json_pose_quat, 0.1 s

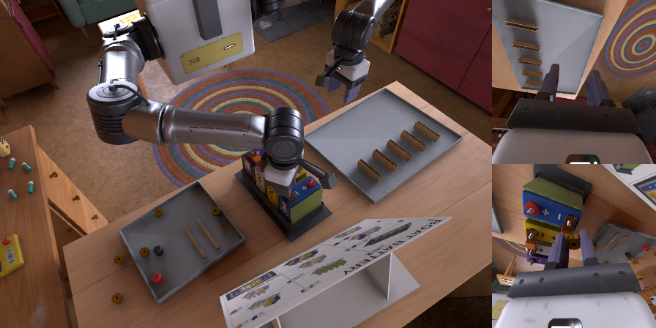R 605 -70 174, -1 1 -100, 59 -81 -1, 22. L 457 206 208, 0 0 -100, -100 -9 0, 47. Base. Camera 954 -295 799, -57 23 -79, 48 87 -10
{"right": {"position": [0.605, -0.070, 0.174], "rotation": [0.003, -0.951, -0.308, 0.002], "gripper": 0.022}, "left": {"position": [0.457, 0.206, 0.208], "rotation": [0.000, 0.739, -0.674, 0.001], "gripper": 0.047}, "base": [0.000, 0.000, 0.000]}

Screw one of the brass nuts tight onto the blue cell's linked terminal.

{"right": {"position": [0.610, -0.059, 0.167], "rotation": [-0.001, -0.949, -0.317, -0.001], "gripper": 0.000}}
